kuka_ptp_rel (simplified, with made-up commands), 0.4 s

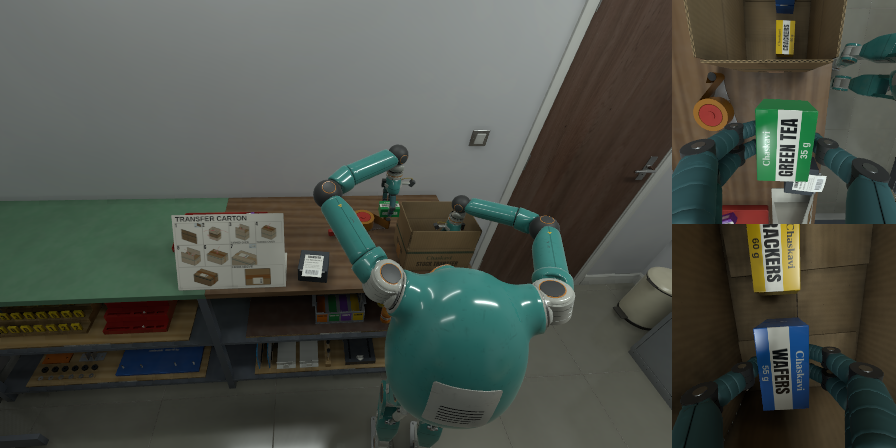R joints 93 39 -82 82 94 -81 53, 502 -69 72, -1 1 -100, 99 16 -1, 42, tips 0 -30 145, 12 29 147, -12 29 146. L joints 111 68 -77 96 112 -98 61, 451 212 291, -1 0 -100, -99 -14 1, 47, tips 0 32 146, 12 -31 146, -12 -31 146. Torso joints 484. Base. Camera -642 327 1135, 75 6 -66, 12 -99 4

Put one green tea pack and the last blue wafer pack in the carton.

R: PTP_REL {A1 -0.35, A2 -0.19, A3 -0.13, A4 -0.11, A5 -0.32, A6 0.31, A7 0.02}
R: GRIP(27.0)
L: GRIP(31.7)
